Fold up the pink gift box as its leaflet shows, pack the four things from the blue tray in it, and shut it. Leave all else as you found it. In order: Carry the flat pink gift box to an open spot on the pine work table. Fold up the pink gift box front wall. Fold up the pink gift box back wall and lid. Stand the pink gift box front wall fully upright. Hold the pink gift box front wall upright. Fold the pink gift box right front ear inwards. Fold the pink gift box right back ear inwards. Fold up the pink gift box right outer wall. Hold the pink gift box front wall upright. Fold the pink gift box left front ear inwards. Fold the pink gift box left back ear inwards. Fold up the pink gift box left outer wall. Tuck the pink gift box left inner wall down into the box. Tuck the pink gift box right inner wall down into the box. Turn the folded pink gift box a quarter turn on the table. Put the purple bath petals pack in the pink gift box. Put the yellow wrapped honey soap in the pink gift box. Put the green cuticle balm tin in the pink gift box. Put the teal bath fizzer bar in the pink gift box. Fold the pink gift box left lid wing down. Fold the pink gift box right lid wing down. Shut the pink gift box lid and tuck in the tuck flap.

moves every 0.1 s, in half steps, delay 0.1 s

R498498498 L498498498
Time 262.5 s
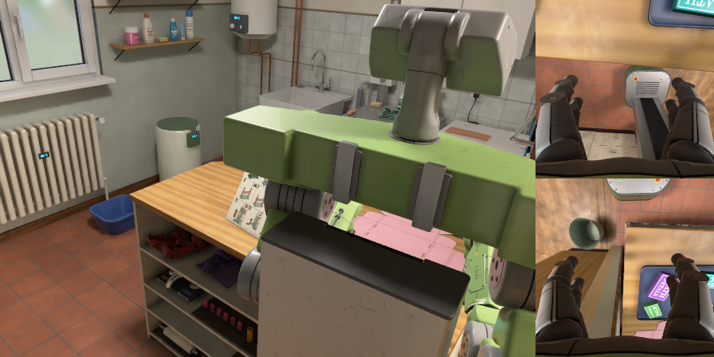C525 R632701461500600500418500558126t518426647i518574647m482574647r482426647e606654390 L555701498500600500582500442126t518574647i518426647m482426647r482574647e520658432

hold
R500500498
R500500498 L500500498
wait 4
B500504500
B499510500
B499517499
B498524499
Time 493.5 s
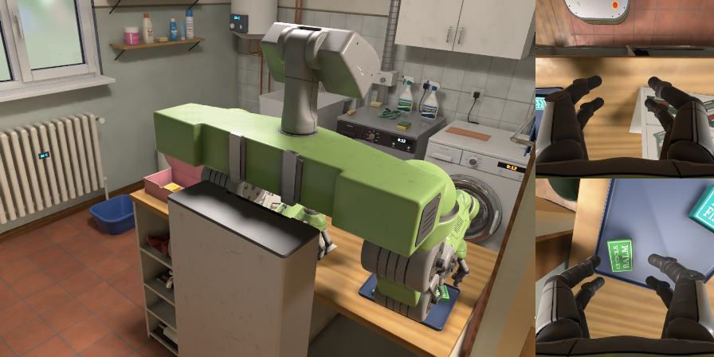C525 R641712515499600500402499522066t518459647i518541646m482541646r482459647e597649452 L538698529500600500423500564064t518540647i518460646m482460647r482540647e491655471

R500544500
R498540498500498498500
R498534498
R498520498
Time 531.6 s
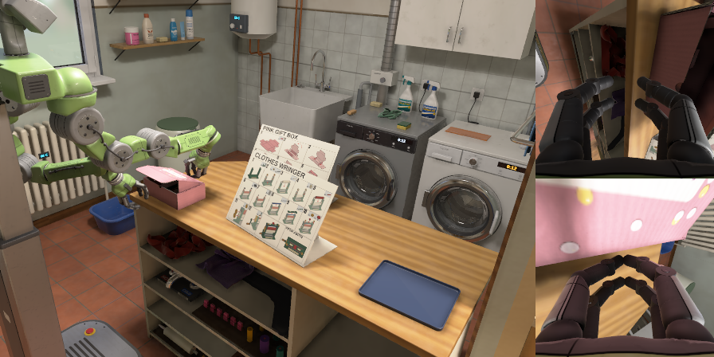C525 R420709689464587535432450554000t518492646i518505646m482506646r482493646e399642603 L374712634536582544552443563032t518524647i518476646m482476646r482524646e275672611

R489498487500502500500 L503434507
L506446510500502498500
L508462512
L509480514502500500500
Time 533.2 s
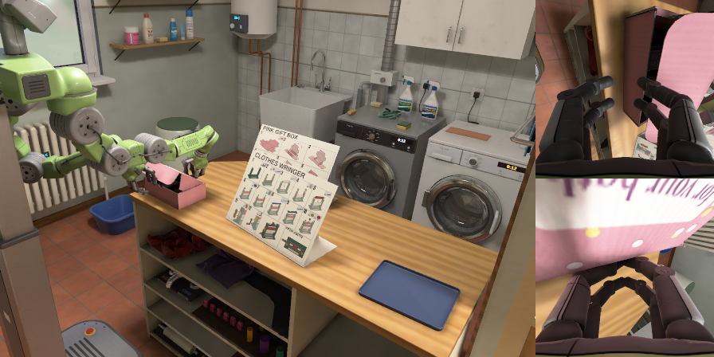C525 R419709688465586536432450554000t518494645i518503645m482504645r482495645e398644602 L382704645535584542554445564032t518524647i518476646m482476646r482525647e287672610

L521512525495498503500
L521508525
L519506525498500502500r500504500
L514512518
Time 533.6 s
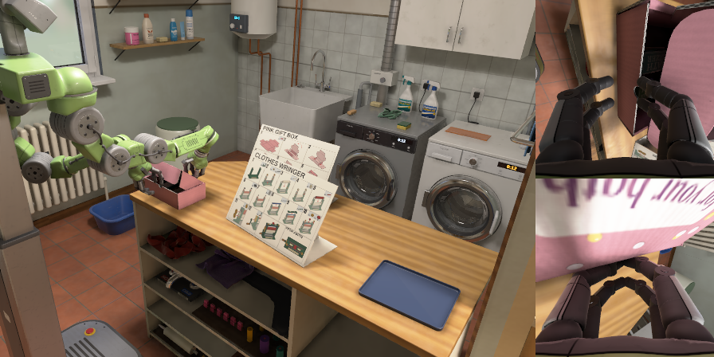C525 R419709688465586536432450554000t518495645i518504645m482504645r482495645e398644602 L386706650533585540555448565032t518524647i518476646m482476646r482528647e292672612

L511516513r500502500
L505514507r500501500
Lr500499500
hold
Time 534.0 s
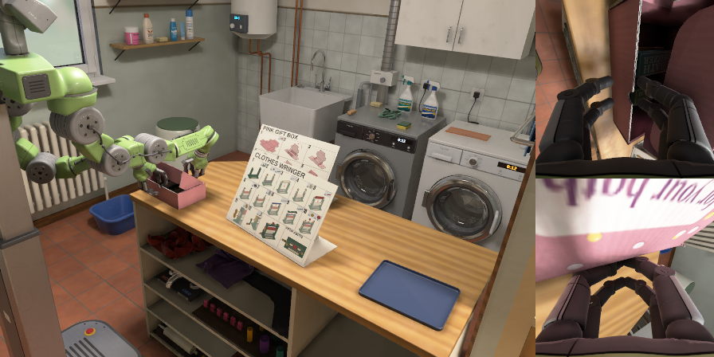C525 R419709688465586536432450554000t518495645i518504645m482504645r482495645e398644601 L389709653533585540555448565032t518524647i518476646m482476646r482528647e294672612

Lr500499500
Lr500499500
hold
hold
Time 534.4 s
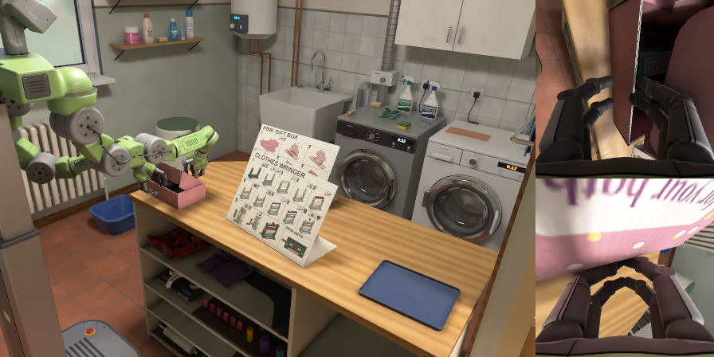C525 R419709688465586536432450554000t518495645i518504645m482504645r482495645e398644601 L388709653533585540555448565032t518524647i518476646m482476646r482525647e294672612

Lr500501500
R498496498 Lr500501500
R505480497498500500500
R512458494494500501500 Lr500501500
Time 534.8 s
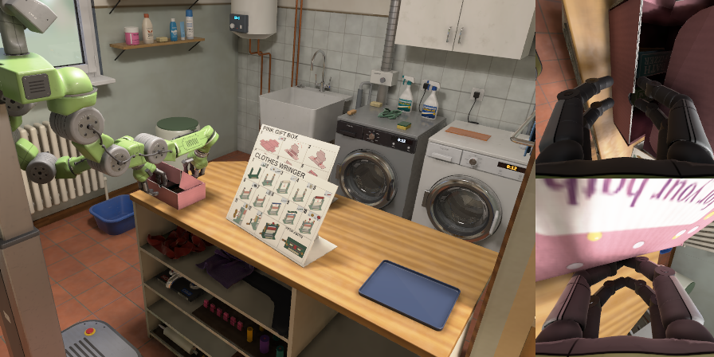C525 R419709687464586535432450554000t518495645i518504645m482504645r482495645e398644601 L388709653533586540555448565032t518524647i518476646m482476646r482524647e294672612

R511428470489500502500e507480497
R505410442483500502500
R496404417481500502500
R488414407484500500500e483474457 L498498498e504502501
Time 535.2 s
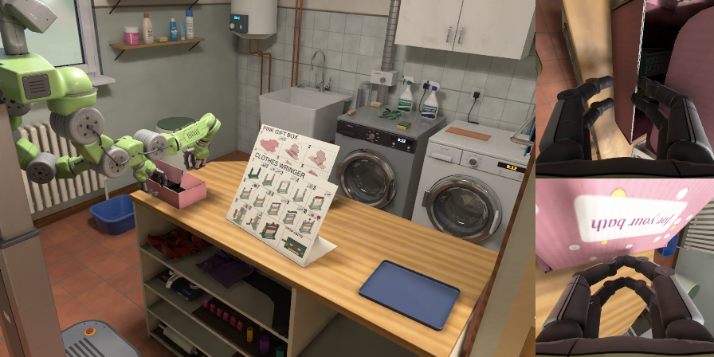C525 R421691677464589527433455559000t518495645i518504645m482504645r482495645e398638598 L388709653533586540555448566032t518524647i518476646m482476646r482524647e294672612

R476446408489498502500e475494447 Le504504501
R469476419
R472504442i500462469m500460468r500540468 L502500500
R479520465t501523485i500468477m500466476r500534476 L502500500502500498500
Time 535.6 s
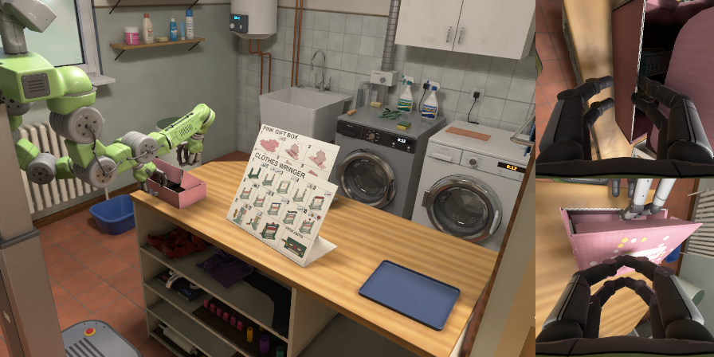C525 R416685661464590523433457560000t518495645i518504645m482504645r482495645e392639586 L388709653533586540555448566033t518525647i518476646m482476646r482524647e294673612

R484528480t500517489i500476484m500474483r500526483 L502502500508500494500
R486528482498500500500t501509494i500485491m500483490r500517490 L500502500513500489500
R485524484500500498500t500502498i500494497m500493496r500507496 L498504500518500486500
R485524484502500498500t500497500i500501500m500499499r500500499 L497502497520500484500r500504501
